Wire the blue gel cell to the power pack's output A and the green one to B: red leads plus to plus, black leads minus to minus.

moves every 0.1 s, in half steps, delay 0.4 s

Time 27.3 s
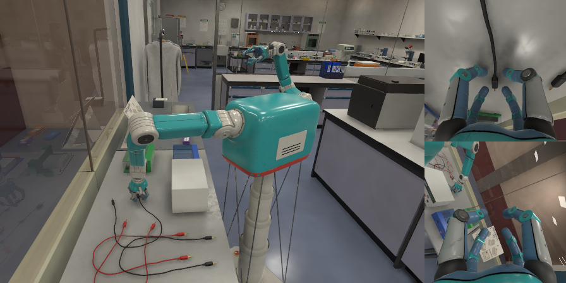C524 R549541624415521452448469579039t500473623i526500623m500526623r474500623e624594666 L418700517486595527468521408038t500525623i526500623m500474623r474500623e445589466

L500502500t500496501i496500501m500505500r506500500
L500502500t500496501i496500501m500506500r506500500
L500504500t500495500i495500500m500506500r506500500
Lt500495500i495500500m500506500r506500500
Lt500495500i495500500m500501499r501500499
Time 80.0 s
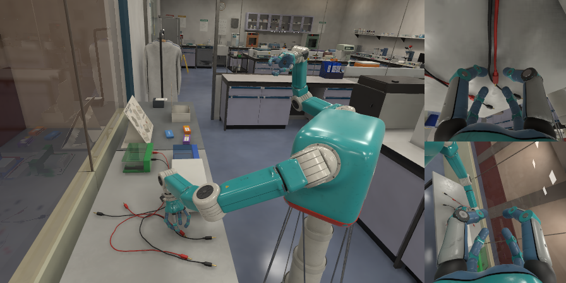C524 R572541545435521427425469558039t500473623i526500623m500526623r474500623e630594609 L476698463522595478503522598040t500527623i526500623m500473623r473500623e508630420

hold
L502500498t500496500i496500500m500505500r505500500
L504500496
L506502495i496500500m500505500r505500500
Lt500496501i496500501m500505500r505500500
L504502496i496500501m500505500r505500500
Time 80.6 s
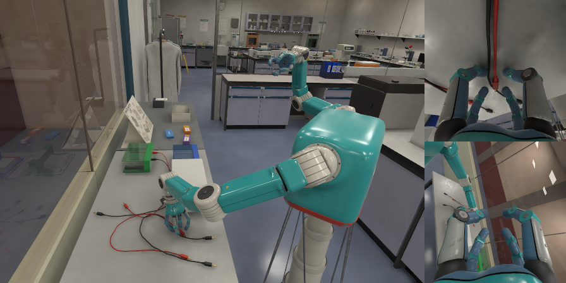C524 R573541545435521427425469558039t500473623i526500623m500526623r474500623e630594609 L476700463522595478504522598040t500526623i526500623m500473623r473500623e508631421

Lt500496501i496500501m500505500r505500500
L502504496t500496500i495500500m500505500r506500500
Lt500495500i495500500m500505500r506500500
Lt500496500i495500500m500505500r506500500
Lt500496500i496500500m500506499r501500499
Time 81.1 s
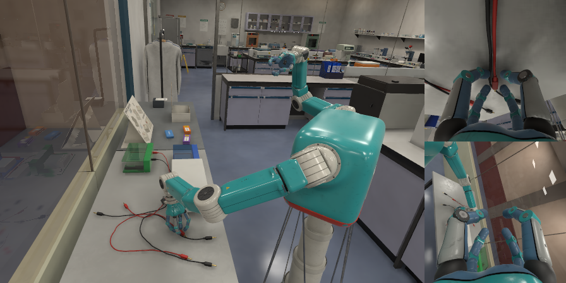C524 R573541545435521427425469558039t500473623i526500623m500526623r474500623e630594609 L477700463521595478504521598026t500519623i520500623m500480623r480500623e509631420

Lt500496500i495500500m500500499r500500499
Lt500499500i495500500m500500499
Lt500501500i495500500
Li494500500
L502492498t500494497i492500495m500508496r509500496
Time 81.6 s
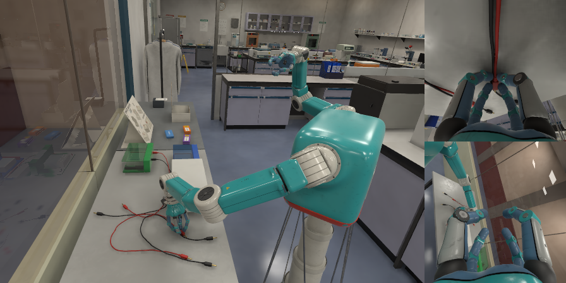C524 R573541545435521427425469558039t500473623i526500623m500526623r474500623e630594609 L477701463521595478504522598015t500513623i514500623m500485624r484500624e509631420

L502480498t500485492i480500486m500521488r522500488
L502468498t500478486i470500475m500530479r531500478
L502460498i474500479m500528480r529500479
L502462498t500487492i480500485m500523486r524500485
L500468498
